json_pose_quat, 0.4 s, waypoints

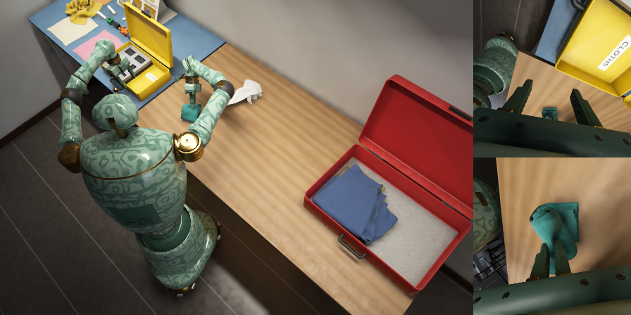R 508 -213 73, -56 11 -82, 80 -17 -58, 10. L 635 102 171, -15 -22 -96, 82 -57 0, 66. Base. Camera -707 -496 1533, 52 5 -86, -6 -99 -9
{"right": {"position": [0.508, -0.213, 0.073], "rotation": [0.233, -0.739, -0.602, 0.192], "gripper": 0.010}, "left": {"position": [0.635, 0.102, 0.171], "rotation": [0.063, 0.879, 0.458, -0.116], "gripper": 0.066}, "base": [0.000, 0.000, 0.000]}

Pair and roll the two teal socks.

{"right": {"position": [0.523, -0.217, 0.063], "rotation": [0.255, -0.709, -0.618, 0.225], "gripper": 0.006}, "left": {"position": [0.635, 0.103, 0.170], "rotation": [0.063, 0.879, 0.458, -0.117]}}
